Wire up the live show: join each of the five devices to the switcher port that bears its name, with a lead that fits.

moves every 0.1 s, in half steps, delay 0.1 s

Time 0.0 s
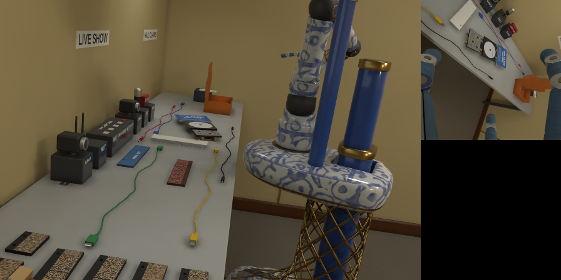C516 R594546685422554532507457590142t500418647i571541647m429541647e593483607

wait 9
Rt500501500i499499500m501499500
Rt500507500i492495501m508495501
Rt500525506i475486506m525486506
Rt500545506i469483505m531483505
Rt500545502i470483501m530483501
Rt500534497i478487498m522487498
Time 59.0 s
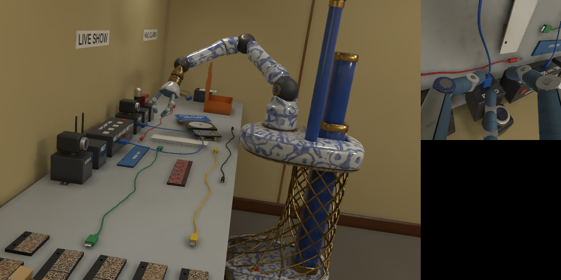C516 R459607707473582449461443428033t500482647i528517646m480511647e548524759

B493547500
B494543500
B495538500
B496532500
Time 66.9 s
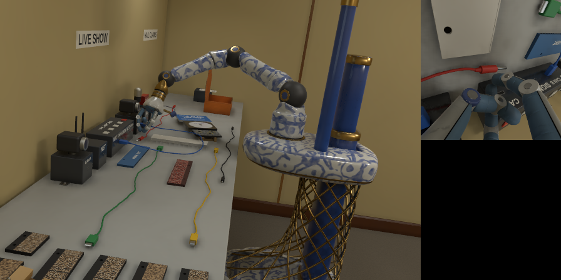C516 R445621678472582450461443428017t500528602i509505646m491506647e536539722

hold
hold
Ri502501500
hold
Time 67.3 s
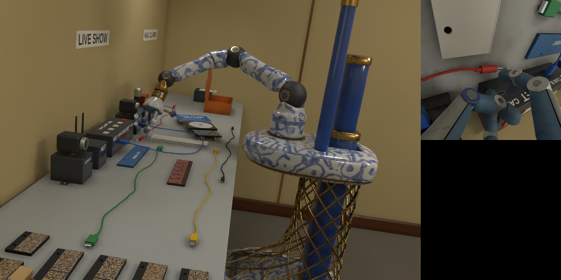C516 R445621678472582450461443428033t500528602i520511647m480511647e536539722

hold
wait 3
R500512500504494498500
R499526502506490497500
R499532502506490497500
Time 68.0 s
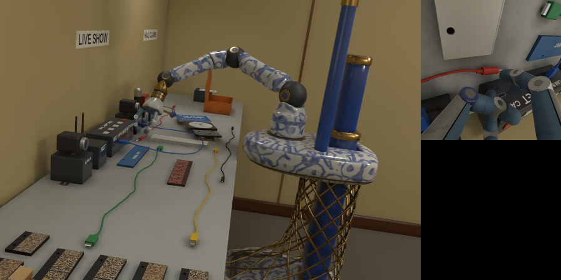C516 R445623678474583451462445426033t500528602i520511647m480511647e535539722

R500530500504494498500
R500524500
R500518500m500501501
Rm500502501
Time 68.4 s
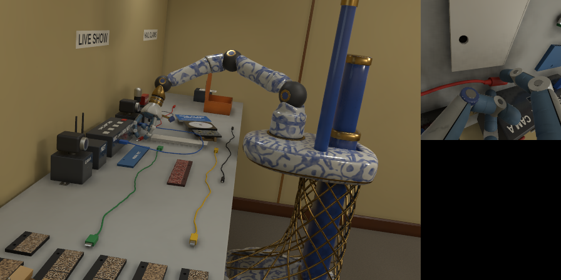C516 R445629679477585452464447423033t500528602i520511647m481511646e532543720

Rm499502501
hold
Rm499502500
Ri492495500m498502500
Ri490494500m513493499
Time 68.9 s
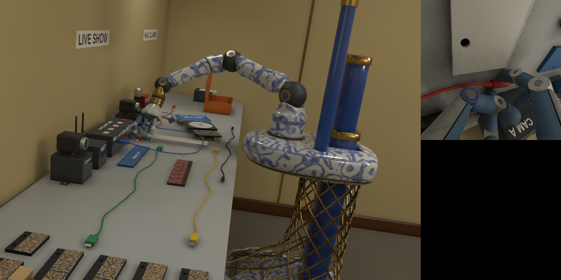C516 R445630679477585452464447423032t500528602i519511647m480512647e532544720

Ri488493499m514492499
Ri485490497
Ri483488494
R500506500i481487491
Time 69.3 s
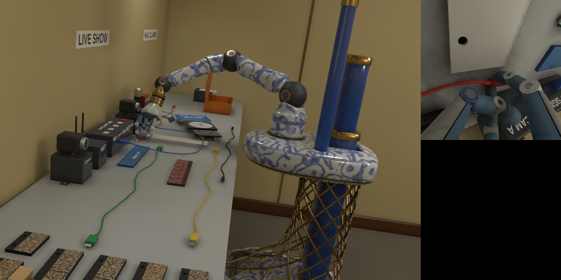C516 R445629678477584452464446423022t500528602i512507649m487507649e532543720

Ri481487487
R499508502503500499500i486490489
Ri490493491
Ri493497493
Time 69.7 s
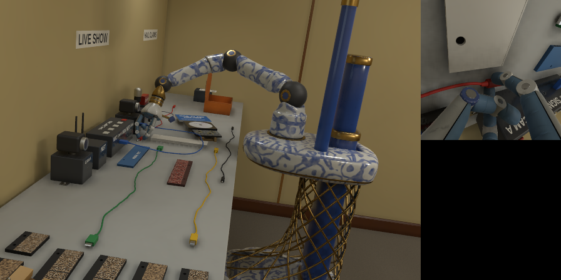C516 R445629678477585452464447423020t500528602i510503647m486506649e532543720

R499508502i493500493
Ri492503494
Ri491505495m508496497
Ri489507498
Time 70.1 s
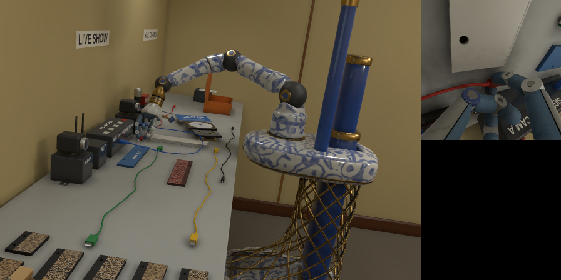C516 R445629679477585452464447423021t500528602i512505644m487508649e532543720

Ri487506500
Ri486503500
R500504500i486497499
R500496500i487490497
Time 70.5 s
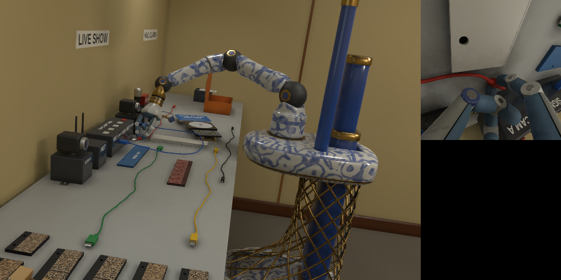C516 R445629679477585452465447423024t500528602i509512649m487507649e532543720

R498484499i489485493
R498468499i493483490
R500458500i502489494
R500472500i506500497
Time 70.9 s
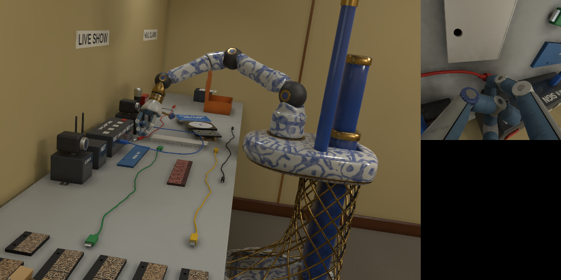C516 R445624678478585452464447423012t500528602i503496643m492504647e533541720

Ri506508503
Ri503510504m501499500
Ri502507504
Ri504506502m495503500
